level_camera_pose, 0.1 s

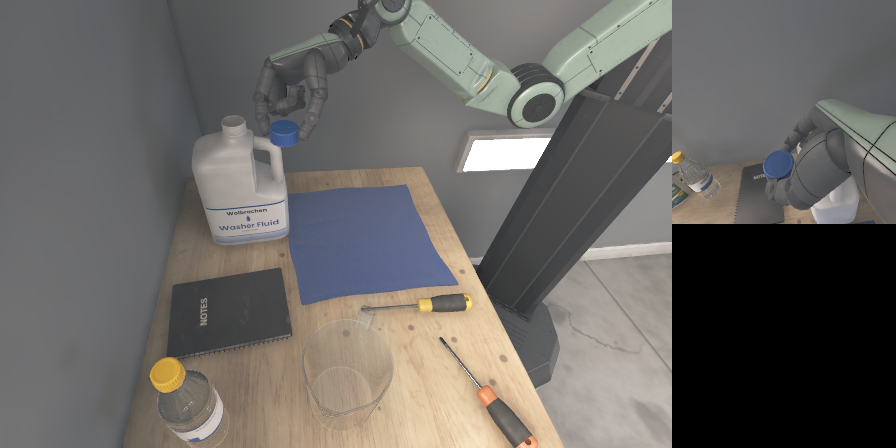R -67 296 498, -13 68 -72, -98 0 18, 25, tips 19 25 149, 21 85 150, 8 54 76, -14 51 68. Camera 594, 4 72 70, 100 -5 0
R483574374487568428402500518025t500500500i500500500m500500500r500500500

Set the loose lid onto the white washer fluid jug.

R474571381491568428401500512010t502521495i503478494
